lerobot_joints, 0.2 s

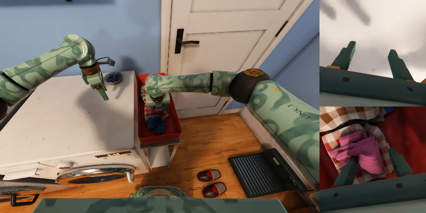R joints 93 6 -103 79 99 -91 98, 538 2 818, 20 -7 -98, 11 -99 10, 63. L joints 87 44 -72 86 125 -122 16, 553 275 919, -5 -3 -100, -91 -42 6, 65. Torso joints 268. Base. Head 0 52. Camera 171 0 1296, 62 0 -78, 0 -100 0
{"right_j1.pos": 93.0, "right_j2.pos": 5.5, "right_j3.pos": -103.3, "right_j4.pos": 79.0, "right_j5.pos": 99.4, "right_j6.pos": -90.9, "right_j7.pos": 97.9, "right_grip.pos": 57, "left_j1.pos": 86.5, "left_j2.pos": 44.4, "left_j3.pos": -72.0, "left_j4.pos": 85.8, "left_j5.pos": 124.6, "left_j6.pos": -121.7, "left_j7.pos": 16.2, "left_grip.pos": 59, "t1.pos": 267.9, "forward.pos": 0.0, "left.pos": 0.0, "turn_left.pos": 0.0, "pan.pos": 0.1, "tilt.pos": 51.7}

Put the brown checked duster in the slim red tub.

{"right_j1.pos": 93.3, "right_j2.pos": 6.1, "right_j3.pos": -103.6, "right_j4.pos": 79.8, "right_j5.pos": 99.0, "right_j6.pos": -91.1, "right_j7.pos": 98.4, "right_grip.pos": 57, "left_j1.pos": 86.5, "left_j2.pos": 44.4, "left_j3.pos": -72.0, "left_j4.pos": 85.8, "left_j5.pos": 124.6, "left_j6.pos": -121.7, "left_j7.pos": 16.2, "left_grip.pos": 59, "t1.pos": 267.9, "forward.pos": 0.0, "left.pos": -0.1, "turn_left.pos": 0.0, "pan.pos": 0.2, "tilt.pos": 51.7}
